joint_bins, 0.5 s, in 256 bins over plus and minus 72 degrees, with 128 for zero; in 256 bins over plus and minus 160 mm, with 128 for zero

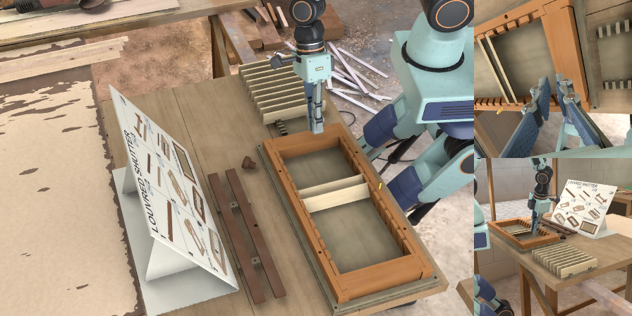R joints 4 20 9 137 37 31 -42, 330 126 90, -8 36 -93, 23 -90 -37, 12. Torso joints 338. Camera 548 1135 1056, -2 -69 -73, -100 5 -2

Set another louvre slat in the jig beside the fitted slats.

110 123 102 128 80 120 164 22 128
